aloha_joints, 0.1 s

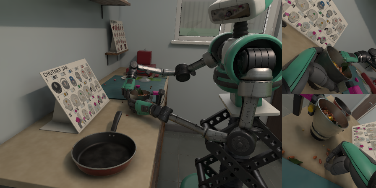R joints 56 23 -32 64 74 -88 -70, 581 -144 818, 0 0 -100, 3 100 0, 0, tips 15 38 124, 16 56 126, 6 44 74, -10 40 66, -21 39 59. L joints 5 12 -24 106 58 -17 38, 504 -40 867, 23 -97 -8, -97 -23 0, 96, tips 14 9 124, 21 -113 120, 3 -106 125, -13 -103 122, -28 -101 104. Torso joints 226. Base. Camera 342 967 1244, 15 -94 -32, -99 -17 3
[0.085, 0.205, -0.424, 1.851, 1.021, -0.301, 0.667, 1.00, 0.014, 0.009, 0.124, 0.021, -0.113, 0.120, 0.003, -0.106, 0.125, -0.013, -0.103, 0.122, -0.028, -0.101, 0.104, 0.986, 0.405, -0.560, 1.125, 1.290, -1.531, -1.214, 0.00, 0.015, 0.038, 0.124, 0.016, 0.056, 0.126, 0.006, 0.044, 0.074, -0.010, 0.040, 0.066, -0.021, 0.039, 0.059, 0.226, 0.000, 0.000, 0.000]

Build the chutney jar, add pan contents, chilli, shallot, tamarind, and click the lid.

[0.085, 0.202, -0.422, 1.851, 1.014, -0.306, 0.670, 0.93, 0.015, -0.023, 0.128, 0.020, -0.097, 0.125, 0.004, -0.092, 0.126, -0.012, -0.099, 0.123, -0.028, -0.101, 0.104, 0.986, 0.405, -0.559, 1.125, 1.290, -1.531, -1.214, 0.00, 0.015, 0.037, 0.124, 0.016, 0.056, 0.126, 0.006, 0.044, 0.075, -0.010, 0.040, 0.066, -0.021, 0.039, 0.059, 0.226, 0.000, 0.000, 0.000]
